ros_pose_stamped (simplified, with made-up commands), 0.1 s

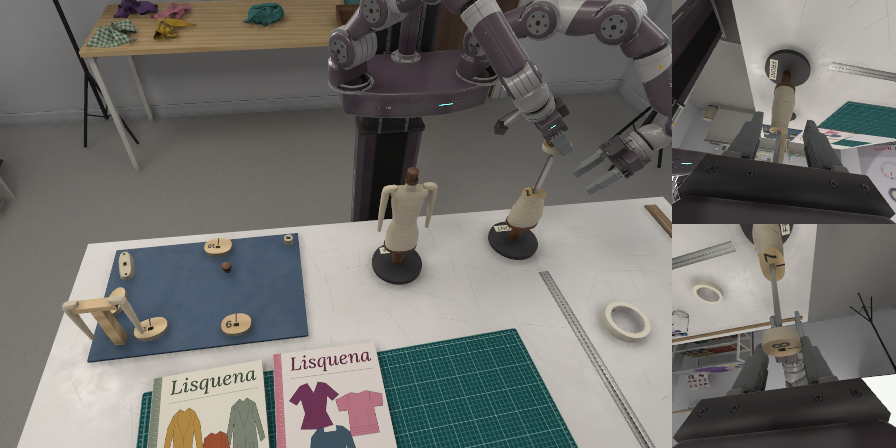R 426 255 361, 2 67 -74, -100 2 -1, 46. L 427 377 229, 0 -67 -74, 100 -1 0, 57. Base. Camera 1187 -385 975, -67 10 -73, 13 99 1
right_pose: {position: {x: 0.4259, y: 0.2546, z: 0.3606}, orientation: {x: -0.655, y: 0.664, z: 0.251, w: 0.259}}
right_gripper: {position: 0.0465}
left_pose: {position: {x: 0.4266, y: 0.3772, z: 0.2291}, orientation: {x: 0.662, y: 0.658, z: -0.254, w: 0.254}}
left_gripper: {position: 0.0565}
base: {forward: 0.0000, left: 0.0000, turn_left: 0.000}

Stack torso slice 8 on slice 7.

right_pose: {position: {x: 0.4260, y: 0.2540, z: 0.3566}, orientation: {x: -0.655, y: 0.664, z: 0.251, w: 0.259}}
right_gripper: {position: 0.0368}
left_pose: {position: {x: 0.4268, y: 0.3771, z: 0.2291}, orientation: {x: 0.662, y: 0.658, z: -0.254, w: 0.254}}
base: {forward: 0.0000, left: 0.0001, turn_left: 0.000}
